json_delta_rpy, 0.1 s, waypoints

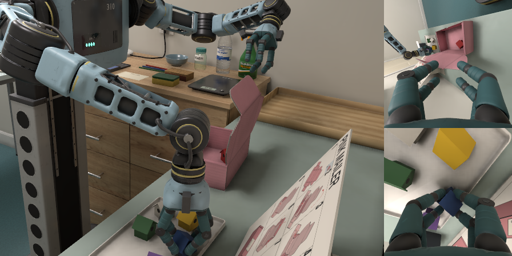R 590 -313 829, 4 -8 -100, 88 48 0, 11, tips 19 -11 129, 19 16 129, -19 10 130, -19 -16 130. L 493 243 1051, 7 -76 -64, 11 65 -75, 33, tips 18 24 131, 19 -25 131, -19 -24 131, -19 24 131. Base. Camera 875 -834 1313, -44 81 -39, 87 49 5

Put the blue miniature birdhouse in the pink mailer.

{"right": {"position": {"x": -8.5, "y": 13.0, "z": 75.9}, "rotation": {"roll": 0.2, "pitch": 0.3, "yaw": 0.2}, "grip": 0.00, "thumb": {"thumb_x": -0.6, "thumb_y": 9.0, "thumb_z": -4.0}, "index": {"index_x": 0.0, "index_y": -13.5, "index_z": -4.9}, "middle": {"middle_x": 0.0, "middle_y": -15.5, "middle_z": -8.1}, "ring": {"ring_x": 0.0, "ring_y": 16.0, "ring_z": -6.1}}, "left": {"position": {"x": 0.1, "y": 0.0, "z": 0.0}, "rotation": {"roll": -0.3, "pitch": 0.2, "yaw": 0.0}, "grip": 0.30, "index": {"index_x": 0.0, "index_y": -0.1, "index_z": -0.1}, "middle": {"middle_x": 0.0, "middle_y": 0.1, "middle_z": 0.0}, "ring": {"ring_x": 0.0, "ring_y": 0.1, "ring_z": -0.1}}, "base": {"forward": -0.2, "left": 0.2, "turn_left": 0.0}}
